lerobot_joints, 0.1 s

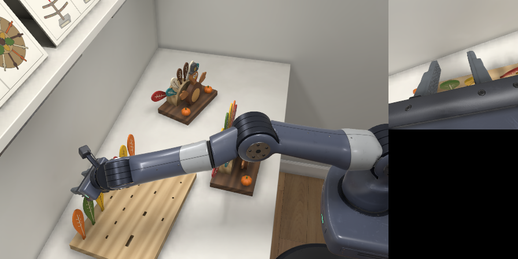R joints -19 81 20 -42 45 -135, 866 162 204, 72 -25 -65, -17 -97 19, 47. Torso joints 577. Base. Camera 380 814 1096, 17 -72 -68, -98 -22 0
{"j1.pos": -18.7, "j2.pos": 80.8, "j3.pos": 19.7, "j4.pos": -42.0, "j5.pos": 44.9, "j6.pos": -135.1, "grip.pos": 42, "t1.pos": 577.2, "forward.pos": 0.0, "left.pos": 0.0, "turn_left.pos": 0.0}

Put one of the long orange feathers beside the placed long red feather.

{"j1.pos": -20.8, "j2.pos": 80.8, "j3.pos": 21.0, "j4.pos": -39.3, "j5.pos": 40.4, "j6.pos": -130.5, "grip.pos": 42, "t1.pos": 577.2, "forward.pos": 0.0, "left.pos": 0.0, "turn_left.pos": 0.0}
